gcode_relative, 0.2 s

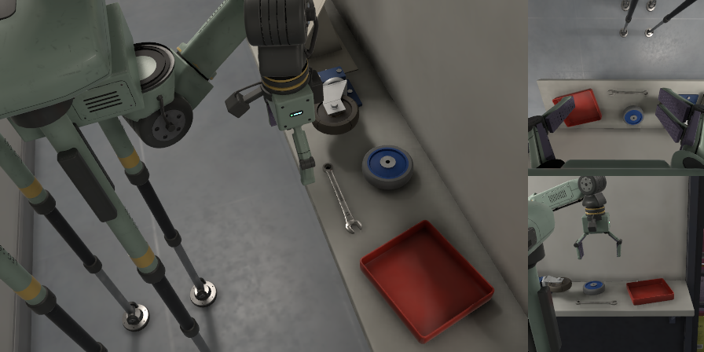R 435 -237 240, 0 0 -100, 0 100 0, 120. Camera 333 -761 863, 5 62 -78, 96 -25 -13

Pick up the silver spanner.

G91 G1 X0.0 Y0.0 Z0.0 A0.0 B0.0 C0.0 S79.9
